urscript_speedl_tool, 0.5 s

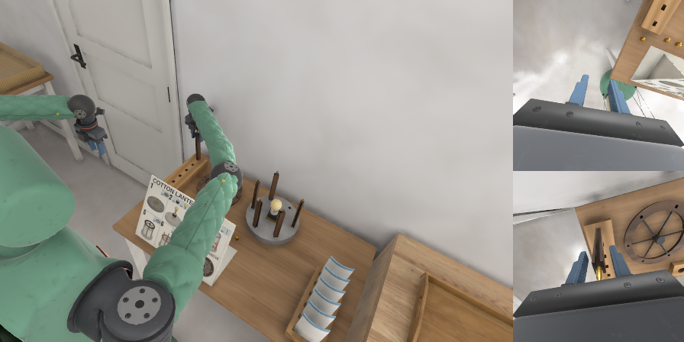R -185 1026 1160, 0 100 0, 86 0 -52, 40. L -549 900 891, 0 100 0, 90 0 -43, 36. Base. Camera 1981, 8 73 68, 99 -11 0

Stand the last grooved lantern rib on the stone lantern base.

speedl(in_tool([0.000, 0.000, 0.000, 0.00, 0.00, 0.00]), a=5) # right
rq_move(255) # right
speedl(in_tool([0.000, 0.000, 0.000, 0.00, 0.00, 0.00]), a=5) # left
rq_move(171) # left
set_base([0.000, 0.000, 0.000])
